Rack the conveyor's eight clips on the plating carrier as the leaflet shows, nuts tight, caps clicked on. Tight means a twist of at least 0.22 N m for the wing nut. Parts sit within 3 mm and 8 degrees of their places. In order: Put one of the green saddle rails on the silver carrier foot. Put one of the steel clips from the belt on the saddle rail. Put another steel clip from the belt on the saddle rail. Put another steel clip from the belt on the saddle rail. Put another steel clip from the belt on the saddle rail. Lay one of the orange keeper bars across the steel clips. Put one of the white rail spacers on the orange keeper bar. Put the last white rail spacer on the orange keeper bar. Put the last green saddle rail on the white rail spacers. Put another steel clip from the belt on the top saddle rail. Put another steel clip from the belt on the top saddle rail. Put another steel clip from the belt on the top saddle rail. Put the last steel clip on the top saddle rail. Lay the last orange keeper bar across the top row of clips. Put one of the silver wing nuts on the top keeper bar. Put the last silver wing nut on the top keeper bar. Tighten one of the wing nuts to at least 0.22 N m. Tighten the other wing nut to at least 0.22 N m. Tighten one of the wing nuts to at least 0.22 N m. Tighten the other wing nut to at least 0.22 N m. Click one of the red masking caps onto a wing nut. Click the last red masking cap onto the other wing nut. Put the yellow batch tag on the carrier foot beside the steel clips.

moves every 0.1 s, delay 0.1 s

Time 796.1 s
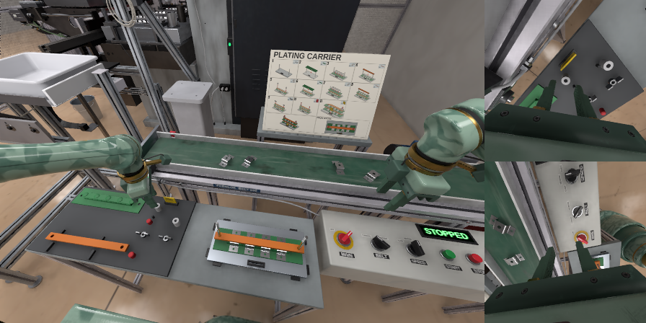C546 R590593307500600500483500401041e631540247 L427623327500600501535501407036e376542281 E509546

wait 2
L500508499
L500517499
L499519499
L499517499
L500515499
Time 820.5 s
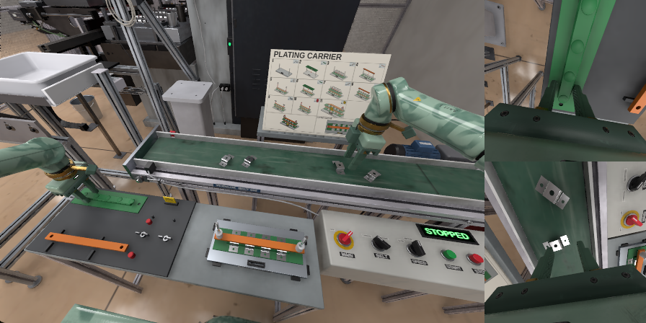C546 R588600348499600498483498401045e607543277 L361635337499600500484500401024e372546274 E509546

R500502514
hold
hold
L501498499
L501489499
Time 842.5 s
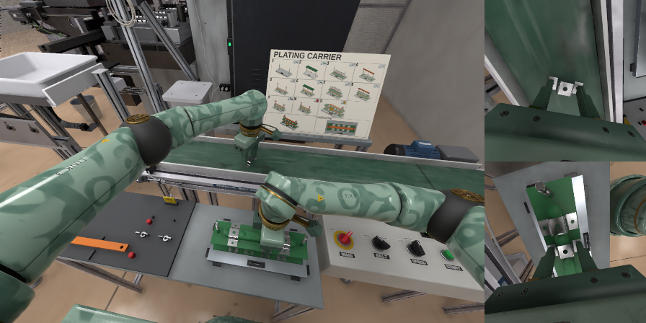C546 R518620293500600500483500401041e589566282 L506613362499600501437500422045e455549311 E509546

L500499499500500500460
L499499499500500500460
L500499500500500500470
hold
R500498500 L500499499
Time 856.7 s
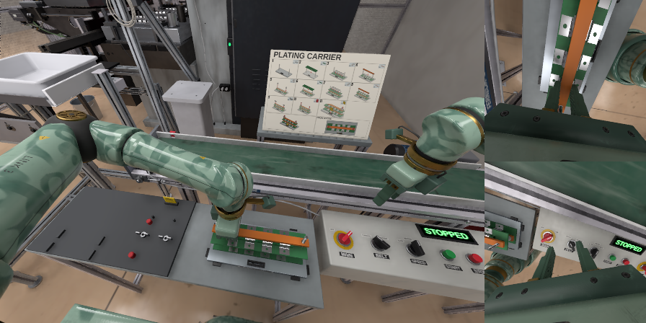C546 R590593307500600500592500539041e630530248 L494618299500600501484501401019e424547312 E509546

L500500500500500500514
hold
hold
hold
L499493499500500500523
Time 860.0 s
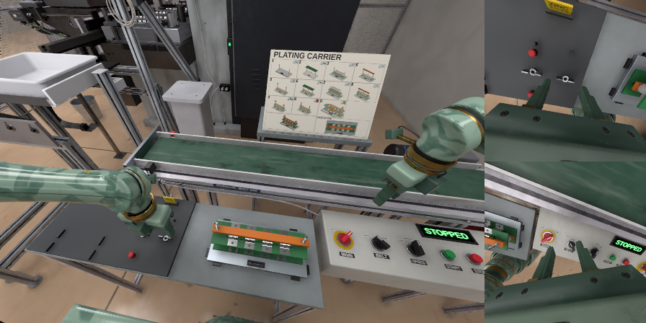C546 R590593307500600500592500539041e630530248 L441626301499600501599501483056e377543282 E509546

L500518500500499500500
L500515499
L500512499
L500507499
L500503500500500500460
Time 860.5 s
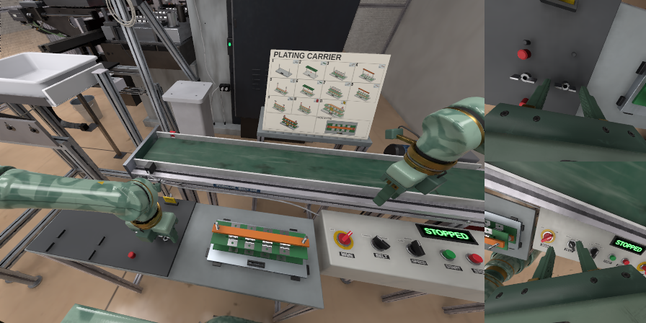C546 R590593307500600500592500539041e630530248 L441635300499600501599501484056e379547283 E509546

L500500500500500500460
L500499500500500500460
L500499500500500500490
L500498499500500500490
L500489499500500500490
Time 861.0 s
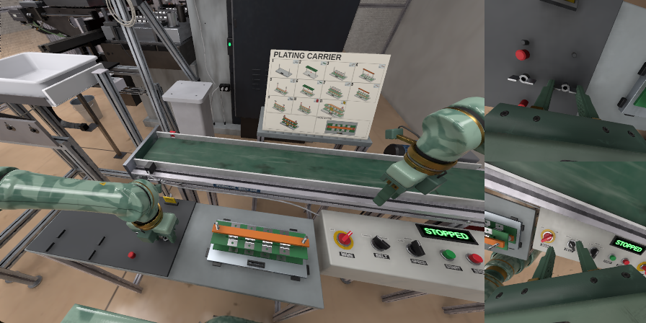C546 R590593307500600500592500539041e630530248 L441636301499600501599501484041e379548284 E509546

L501477500
L507462500500501500500
L516452499
L530452497500502500500e514478521
L543457497500503500500e529478535
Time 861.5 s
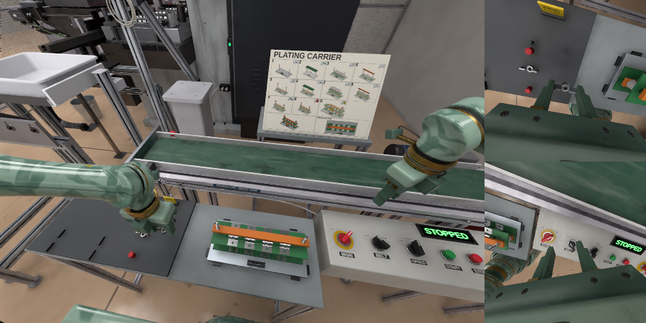C546 R590593307500600500592500539041e630530248 L446618300500600501599500483041e378542284 E509546

L552466497499504500500e543479543
L557474496499504500500
L560480496500504500500
L562485496500504500500
L564489496500504499500
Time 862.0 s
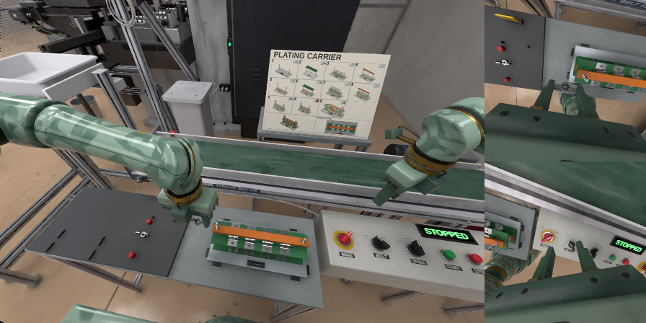C546 R590593307500600500592500539041e630530248 L475603299499600501597501476041e402531304 E509546

L565492496500504499500
L565496496500504499500
L565499496500504499500e564505507
L564501496500504498500
L565503496500504498500
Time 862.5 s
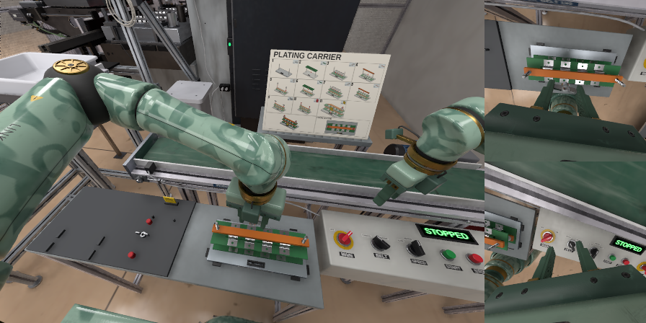C546 R590593307500600500592500539041e630530248 L510600296499600501595501469041e439527314 E509546

L563505496500504499500
L559507496501504499500
L546507497501503499500
L531505499501502498500
L515503500
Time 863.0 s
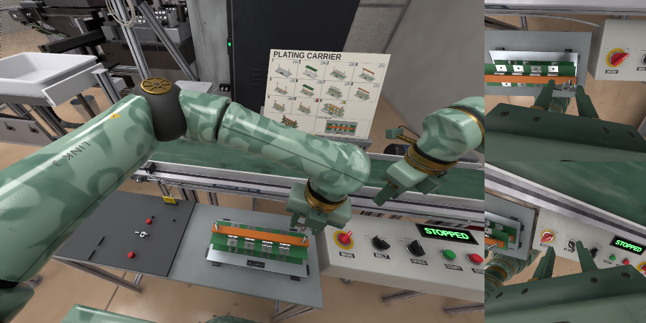C546 R590593307500600500592500539041e630530248 L539603294499600501593501464041e469532309 E509546

L504501500500501499500
hold
hold
hold
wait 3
L497502493
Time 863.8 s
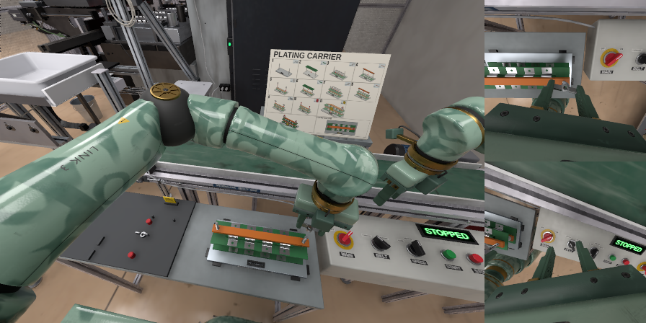C546 R590593307500600500592500539041e630530248 L541603294500600501593500462041e472533307 E509546

L495504487499500501500e499505500
L496506490
L498508496
L499508499
L500507500
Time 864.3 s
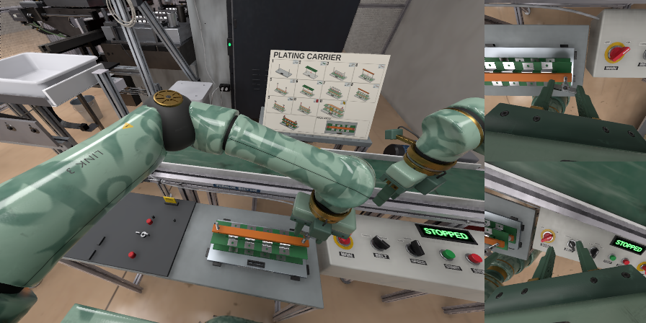C546 R590593307500600500592500539041e630530248 L540607291499600500593501463041e472536307 E509546

hold
hold
hold
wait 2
L500507499
L500514499
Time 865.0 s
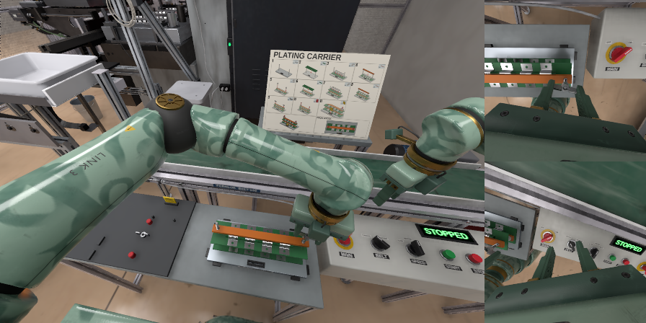C546 R590593307500600500592500539041e630530248 L540608291499600500593501462041e472537307 E509546

L499514499
L499510500
hold
L500501500500499500514
hold
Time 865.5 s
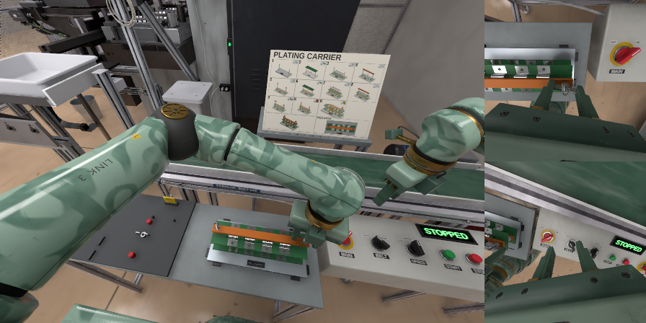C546 R590593307500600500592500539041e630530248 L540614291499600500593501462041e472541307 E509546

hold
hold
L500498499
L500488499
L498478499
L492474501
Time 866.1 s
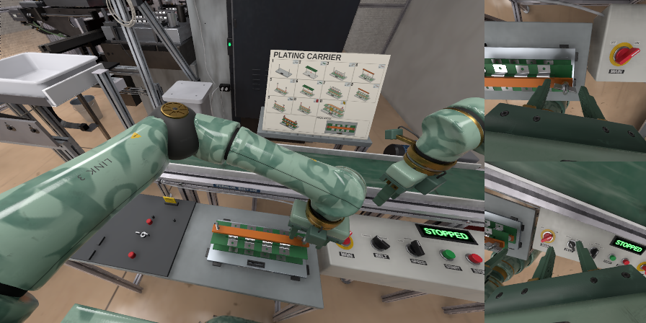C546 R590593307500600500592500539041e630530248 L540612291499600500593501463055e472540307 E509546

L484476501
L469482503500499500500
L455487504500497500500
L445492506500497500500e448491512
L440496506499497501500e443495509
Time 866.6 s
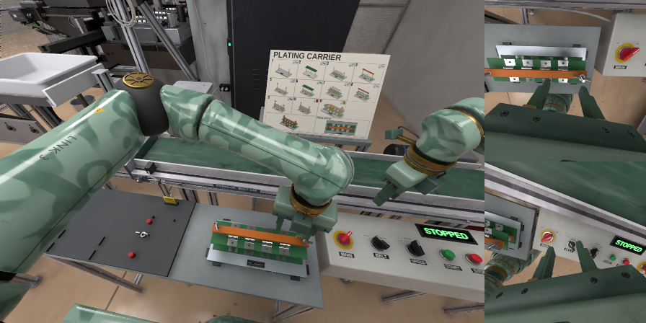C546 R590593307500600500592501539041e630530248 L527601292500600500594500465055e459530311 E509546

L438499506499497501500e441496504
L439500505500496501500e438498500
L439502505500496501500
L438504506500497501500
L439506506500497501500
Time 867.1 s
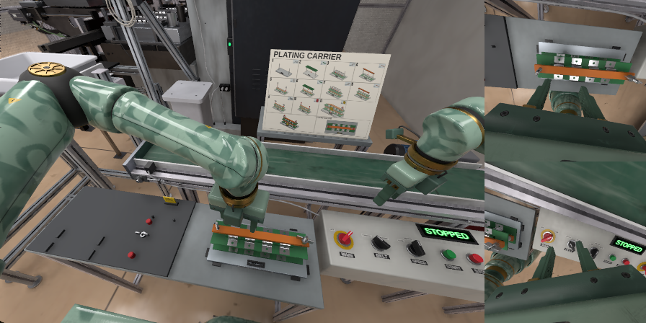C546 R590593307500600500592500539041e630530248 L495600296501600500596500471055e427528313 E509546

L439507506500497501500
L439509506500497501500
L440511505500497501500
L440514505500496501500
L442516505500497501500
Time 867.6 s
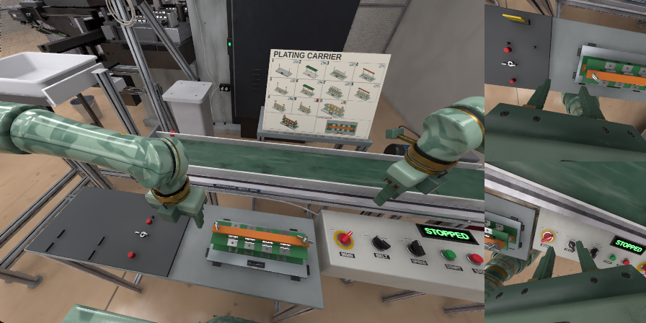C546 R590593307500600500592500539041e630530248 L463604299500600501597500476055e392532298 E509546

L443520506500497501500
L444523506500497501500
L447527505501497501500
L453530504501497500500
L465526503
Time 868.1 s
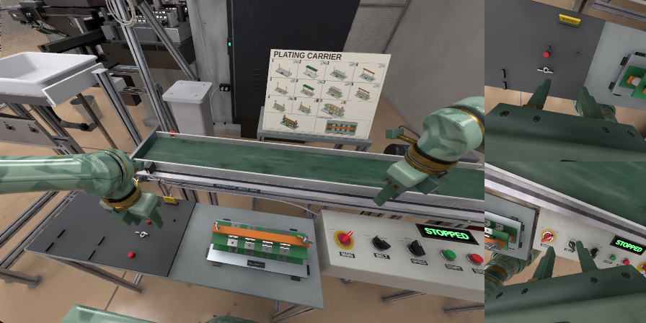C546 R590593307500600500592500539041e630530248 L433616302500600501598500482055e371538272 E509546

L478518502500499501500
L490509501
hold
hold
hold
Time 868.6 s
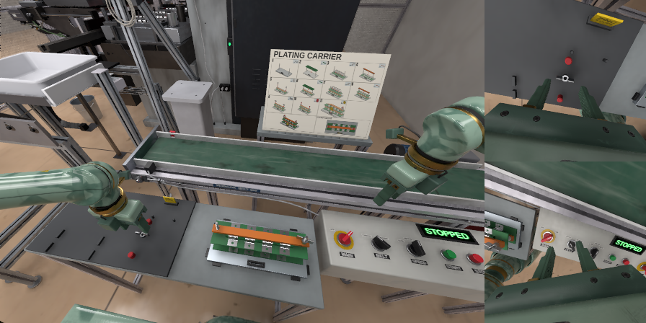C546 R590593307500600500592500539041e630530248 L422624303499600501599501484055e367540266 E509546

hold
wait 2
R495501498500493500515 L500508500
R489502496500485500500 L500517500
R483504495500477500500 L500520499
R480505494500472500500 L500518499
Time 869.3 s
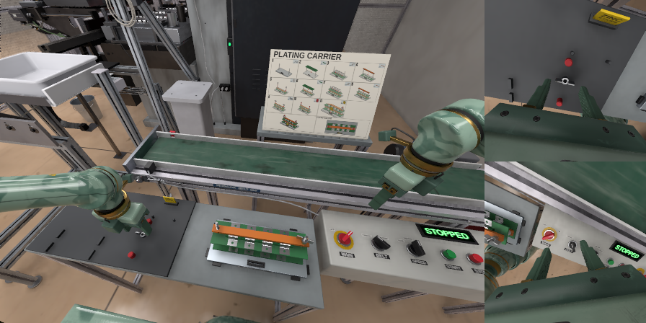C546 R587593306500600500585500552056e630530249 L422629304499600501599501484055e368541267 E509546

R478505493500470500500 L500515499
R477504492500469500500e495495509 L500512500
R477505492500468500500 L499507500
R477505493500468500500 L500502499500500500460
R478505493500469501500 L500500499500500500460
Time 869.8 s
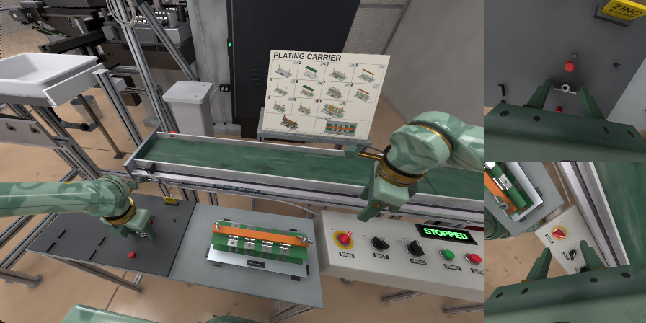C546 R575597303501600500542500591056e627529254 L422636304499600501599501484053e370543270 E509546

R478504493500469501500 L500499500501500500460
R477505492500469500500
R477505492500469500500
R477505493500468500500
R477504493500468501500 L500498500
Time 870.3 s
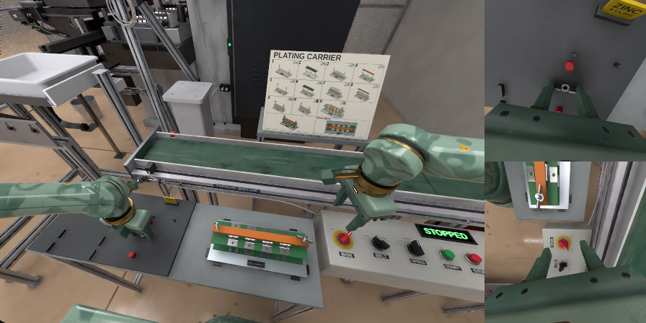C546 R563600299501600500484500599056e622529261 L422636304499600501599501484041e370543270 E509546

R478504492500469501500 L501489500
R478504492500469500500 L503478500500501500500
R478504492500469500500 L511469499500502500500
R477505493500469500500 L523464499499504500500
R478505493500469500500 L539464500499507500500
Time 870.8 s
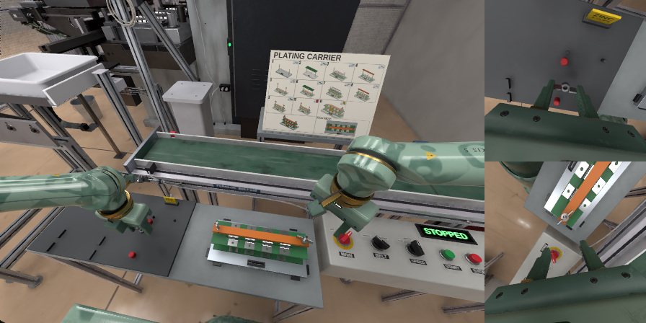C546 R551603295501600500431500573056e616528270 L426626304499600502598501482041e369541268 E509546

R480504493500471500500 L551466501500510500500
R484503495500477501500 L557470500500511500500e532488550
R489502496499485501500e489496508 L559474499499511500500
R495501498500492500500e495496504 L560477500499511500500
L562480500500511500500
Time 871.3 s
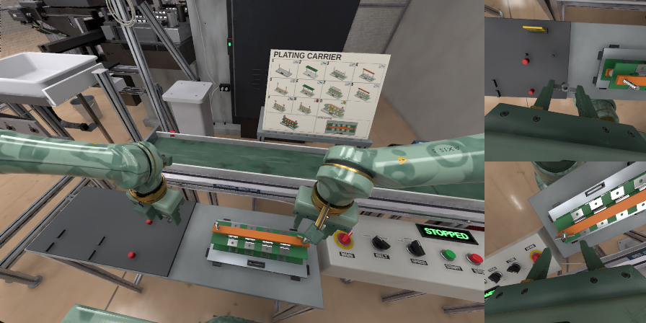C546 R542604292500600500408501538056e608526276 L454609304499600501593501464041e382536289 E509546

R500499499 L562485499500511499500
L559490500500511499500
L546496500500508499500
L531500499500506499500
L516501499
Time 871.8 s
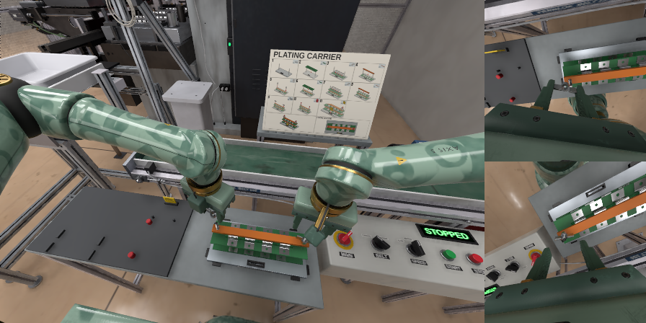C546 R542604292501600500407500537056e607525277 L483603304499600501585501448041e411530309 E509546

hold
L501500500
hold
hold
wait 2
L495502493499500500500
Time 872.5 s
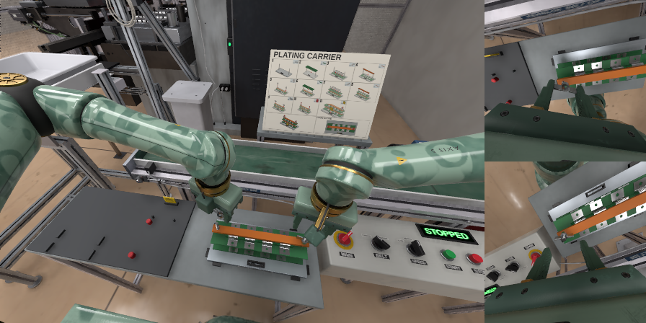C546 R542604292501600500407500537056e607526277 L486603304500600501584501447041e416531310 E509546

L491505488498500501500
L493506490
L498507496
L500508499
L500507500
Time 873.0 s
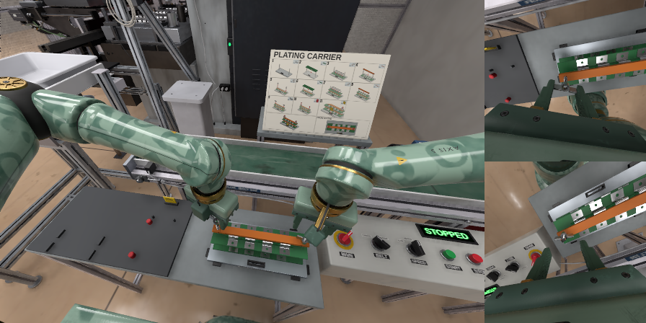C546 R542604292501600500407500537056e607526277 L483606300499600499584500446041e414532310 E509546

L500504500
hold
hold
hold
hold
R498507494 L500506499
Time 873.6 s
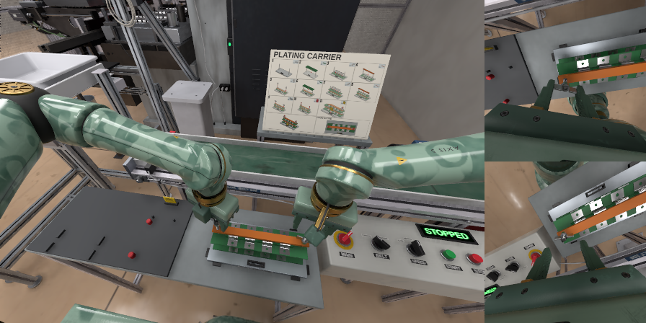C546 R542604292501600500407500537056e607526277 L483608300499600499584500446041e415534310 E509546

R496514490499501501500 L500513499
R497518492 L500514500
R500517497500500500500 L500510500
R504511505 L500505499
R509503511 L500501500500500500515
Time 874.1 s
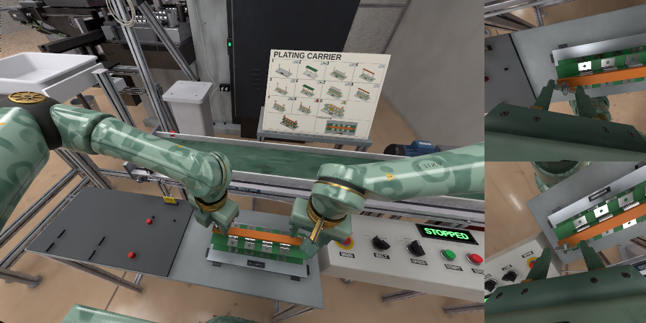C546 R541612290500600500407500538056e607530278 L483614300499600499584500447041e415538310 E509546

R517500507 L500500500
R523499500
R523499494
R519500490 L499499498
R511500484 L495497494501500499500
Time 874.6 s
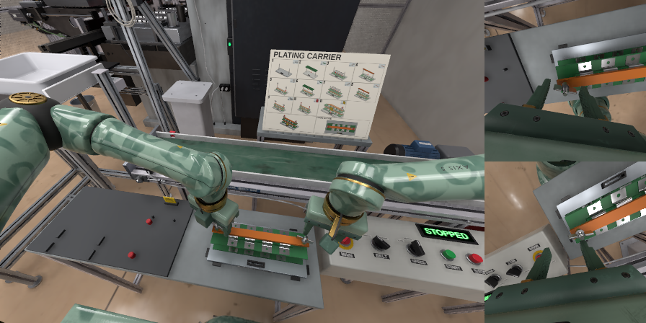C546 R551612291500600500407500538056e613530272 L483614300499600499585500447056e415538310 E509546

R502499478 L489495491502500499500
R492499477 L482496496
R484500479 L478498503
R480500490 L478500509
R480500503 L483500512
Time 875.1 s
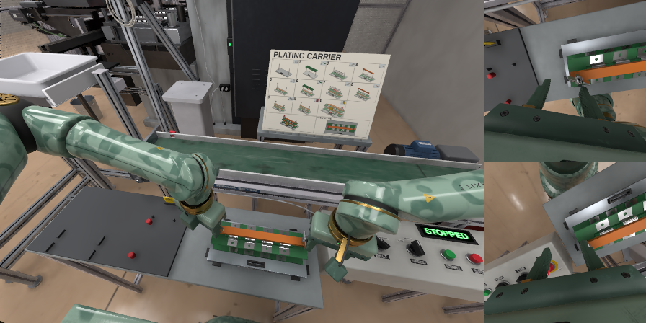C546 R548612281500600500408500538056e615530271 L475613299500600501584500447056e407537307 E509546

R486500514 L492500518500500500500
R494500522 L502500522
R506500524 L512500520
R515500522 L519500517
R520500512 L521500506
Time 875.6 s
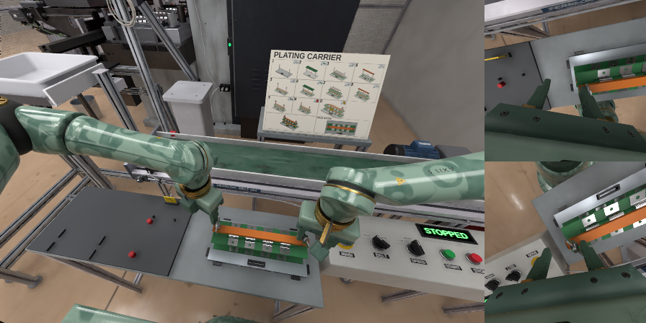C546 R546612290500600499407501538056e610531275 L475613309500600501584500446056e405537306 E509546

R520500499 L518500492e516504507
R515499486 L510499482
R507500478 L501499476
R496500475 L491499477
R487500477 L483500480
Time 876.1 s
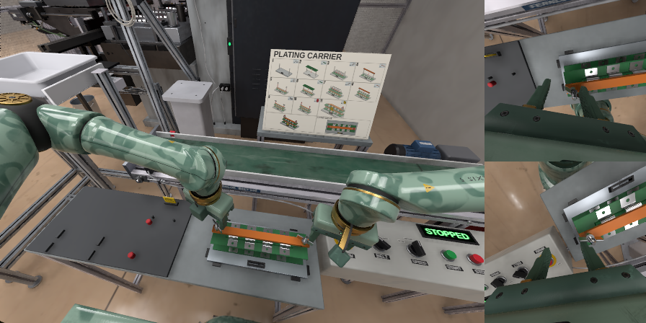C546 R552612286500600500408500538056e616530268 L480613303500600501585501447056e411537308 E509546

R480499486 L479500491
R479499498 L480500504
R485500512 L488500516
R491500520 L497500523
R502500524 L508500523
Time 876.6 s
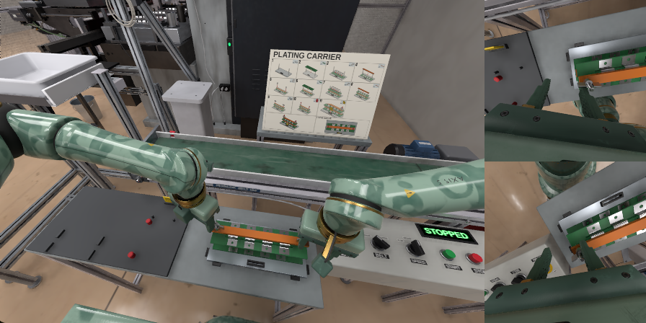C546 R544612285501600500408501538056e610531275 L472613304500600500584500446057e402538305 E509546

R512500524 L517500520501500500500
R519500516 L522500510
R521500503 L520499497
R516500489 L512499484
R510500480 L504499477
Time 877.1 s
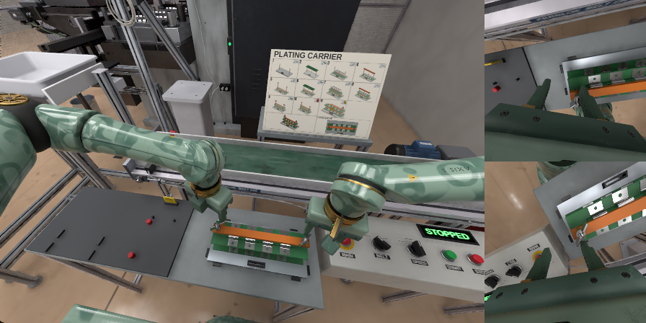C546 R551612291500600500407500538057e614530271 L480613308500600501584501446056e410538308 E509546

R500500475 L493499476
R490500476 L485500479
R482499482 L479500488
R478499494 L479500500
R482500508 L486500512
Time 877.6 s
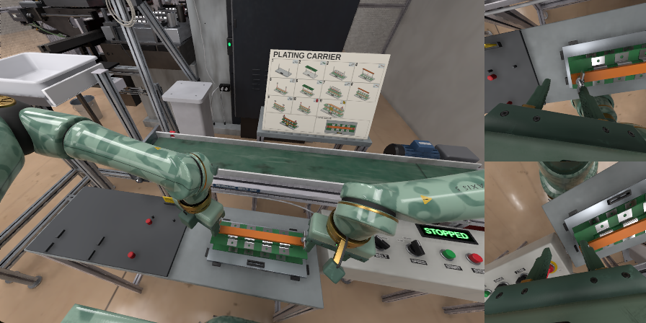C546 R547612281500600500408500538056e614531271 L474613300501600501584500446057e406538307 E509546

R489500518 L494500521
R499500524 L505500524
R509500524 L514500521
R517500518 L520500512
R521500507 L522500501
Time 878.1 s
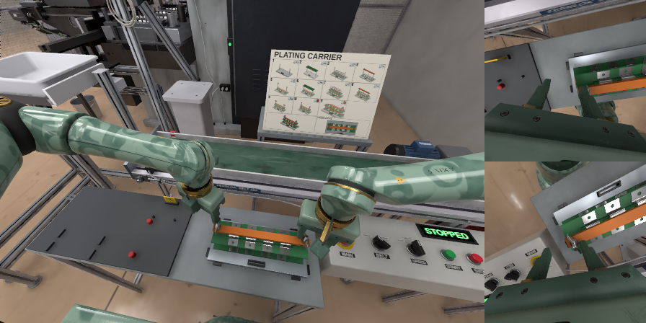C546 R547613291500600499407501538056e611531275 L476613309500600500584500446056e406537306 E509546

R518500493 L516499488
R513500482 L507499479
R503500476 L496499476
R493499475 L487499478
R484499480 L480500486
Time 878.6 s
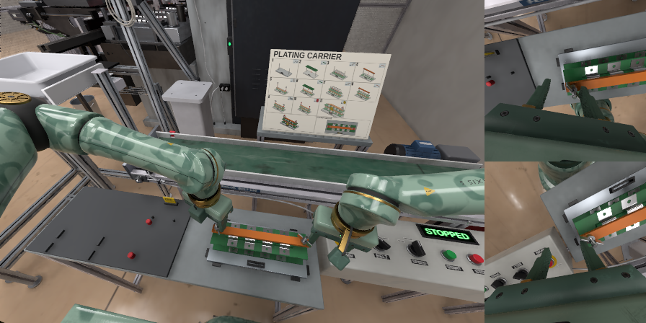C546 R552613285500600501408499538056e616531268 L479613302500600501584501446056e410537308 E509546

R478500489 L478500496
R480500504 L484500509
R486500515 L491500519
R497500523 L502500523
R504500524 L512500522
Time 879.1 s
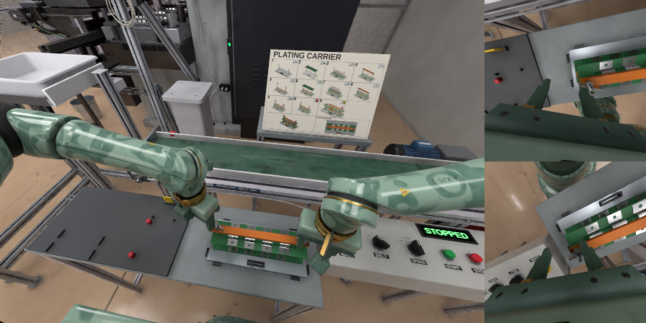C546 R544613285501600499407501538056e610532275 L472613305501600500584500446057e402537305 E509546

R501500517 L519500516
R493500505 L522500506
R489500497 L516500492
R489500496 L509499481
R494500497 L499499476
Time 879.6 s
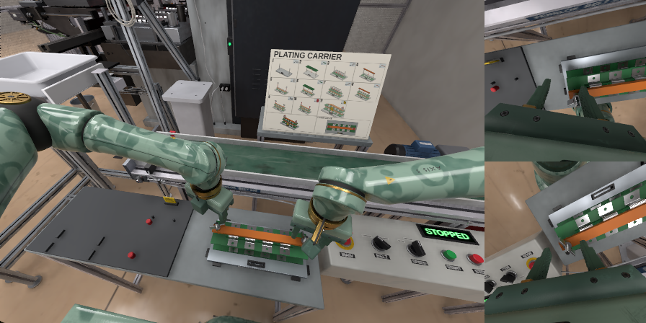C546 R542613290500600500407500538056e608532277 L480614307500600501584501446056e411537309 E509546

L493500478
L497500484
L506500493
L511500499
L511500501
